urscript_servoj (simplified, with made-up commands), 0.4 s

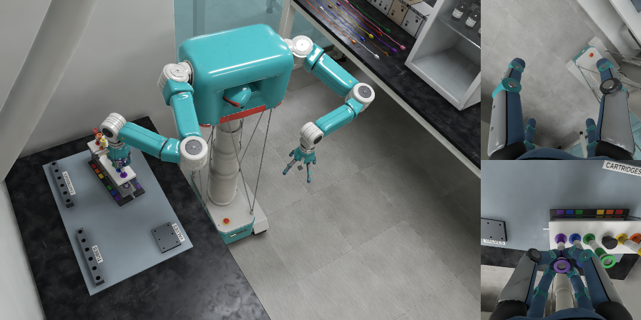R joints 80 17 110 136 99 95 -106, 154 -536 217, 0 -1 -100, -85 53 0, 7, tips 0 -10 122, 12 0 123, 0 10 122, -9 0 123. L joints 67 43 -72 110 -104 87 -11, 394 138 152, 0 0 -100, 0 -100 0, 126, tips 0 73 123, 73 0 123, 0 -73 123, -73 0 123. Torso joints 509. Base. Camera 1141 -642 1483, -52 33 -79, 44 89 9
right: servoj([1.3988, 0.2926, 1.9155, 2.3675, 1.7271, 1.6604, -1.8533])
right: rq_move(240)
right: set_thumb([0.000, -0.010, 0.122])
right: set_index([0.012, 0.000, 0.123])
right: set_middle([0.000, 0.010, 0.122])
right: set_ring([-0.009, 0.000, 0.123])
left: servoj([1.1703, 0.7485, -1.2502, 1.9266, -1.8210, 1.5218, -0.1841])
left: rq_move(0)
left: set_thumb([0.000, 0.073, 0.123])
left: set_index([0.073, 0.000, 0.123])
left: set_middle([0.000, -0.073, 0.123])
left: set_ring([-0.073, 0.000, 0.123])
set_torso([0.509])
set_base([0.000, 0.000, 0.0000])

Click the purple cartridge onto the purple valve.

right: servoj([1.3907, 0.2886, 1.9313, 2.3645, 1.7457, 1.6559, -1.8509])
right: rq_move(255)
right: set_thumb([0.000, 0.010, 0.108])
right: set_index([-0.020, -0.001, 0.099])
right: set_middle([0.000, -0.018, 0.099])
right: set_ring([0.022, -0.001, 0.099])
left: servoj([1.1710, 0.7471, -1.2503, 1.9256, -1.8207, 1.5224, -0.1838])
